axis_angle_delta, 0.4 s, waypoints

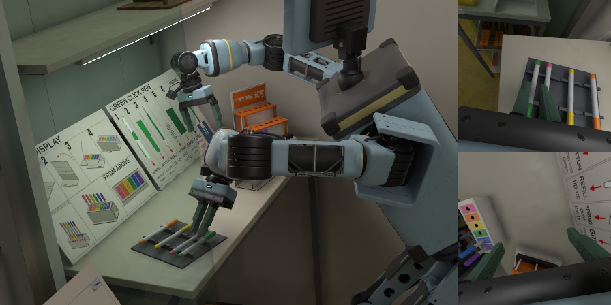R 565 -288 144, -21 11 -97, 86 -46 -24, 110. L 526 226 56, 39 59 -71, 84 -55 0, 17. Base. Camera 243 1628 824, 12 -92 -37, -99 -9 -10

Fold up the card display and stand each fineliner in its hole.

left position: 0.1 0.0 -3.2; rotation: 0.03 0.00 -1.00 1.0
base: 0.0 0.0 0.0
